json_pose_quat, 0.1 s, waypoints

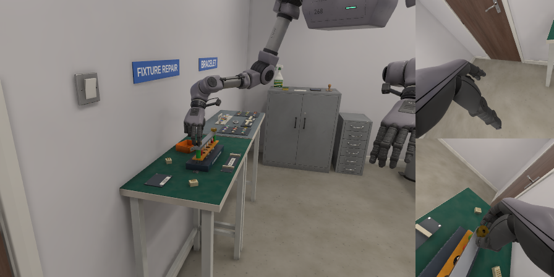R 480 -297 125, 0 0 -100, 77 64 0, 28, tips 15 25 125, 22 68 125, 5 68 125, -11 40 66, -27 38 60. L 381 348 240, 0 0 -100, -100 0 0, 96, tips 15 12 123, 26 -105 124, 5 -106 125, -16 -106 122, -40 -102 103. Base. Camera 1115 560 476, -59 -75 -30, -78 62 1
{"right": {"position": [0.480, -0.297, 0.125], "rotation": [0.002, -0.423, -0.906, 0.000], "gripper": 0.028, "thumb": [0.015, 0.025, 0.125], "index": [0.022, 0.068, 0.125], "middle": [0.005, 0.068, 0.125], "ring": [-0.011, 0.040, 0.066], "little": [-0.027, 0.038, 0.060]}, "left": {"position": [0.381, 0.348, 0.240], "rotation": [0.000, 0.707, -0.707, 0.000], "gripper": 0.096, "thumb": [0.015, 0.012, 0.123], "index": [0.026, -0.105, 0.124], "middle": [0.005, -0.106, 0.125], "ring": [-0.016, -0.106, 0.122], "little": [-0.040, -0.102, 0.103]}, "base": [0.000, 0.000, 0.000]}

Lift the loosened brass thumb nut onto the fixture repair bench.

{"right": {"position": [0.480, -0.297, 0.127], "rotation": [0.002, -0.430, -0.903, 0.001], "gripper": 0.010, "thumb": [0.015, 0.031, 0.125], "index": [0.022, 0.063, 0.125], "middle": [0.005, 0.064, 0.125], "ring": [-0.011, 0.040, 0.065], "little": [-0.027, 0.038, 0.059]}}
